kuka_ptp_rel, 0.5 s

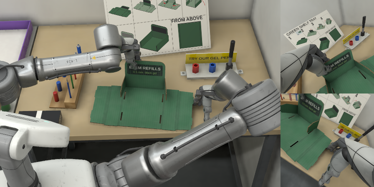R joints 26 133 -71 114 -17 21 140, 391 -565 29, -9 21 -97, 98 -15 -12, 104, tips 9 -10 133, 25 112 135, 7 112 135, -12 113 131. L joints 109 -1 -74 68 71 -64 75, 583 -380 132, -7 -18 -98, -89 45 -2, 0, tips 18 -45 133, 26 -58 136, 7 -57 135, -12 -55 132. Torso joints 560. Base. Camera -530 -152 1107, 70 -15 -70, -24 -97 -3

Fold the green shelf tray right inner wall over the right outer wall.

R: PTP_REL {A1 -0.46, A2 0.06, A3 0.56, A4 0.49, A5 -0.21, A6 -0.48, A7 0.49}
L: PTP_REL {A1 0.03, A2 0.10, A3 0.04, A4 0.15, A5 -0.01, A6 -0.06, A7 0.06}
L: SET_index({index_x 0.6, index_y 1.2, index_z 0.0})
